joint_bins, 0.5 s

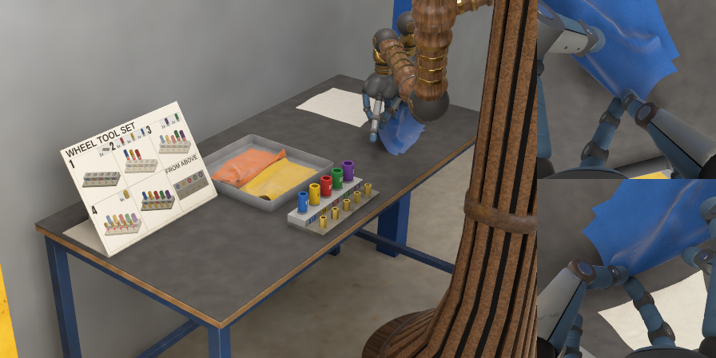R joints 80 66 -124 109 53 -70 27, 485 -401 83, 0 -1 -100, 96 28 0, 0, tips 0 -9 175, 115 0 177, 0 8 173, -116 0 177. L joints -76 19 34 85 -11 -101 61, 455 -208 79, -1 0 -100, -94 -34 1, 0, tips 0 2 180, 116 0 177, 0 -13 182, -116 0 177. Torso joints 601. Base. Camera -778 1902 1166, 56 -69 -47, -78 -63 0

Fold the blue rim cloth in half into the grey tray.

128 133 130 135 132 126 131 0 128 128 128 128 128 128 128 128 128 128 128 128 128 128 127 135 128 120 127 0 128 128 128 128 128 128 128 128 128 128 128 128 128 128 128 128
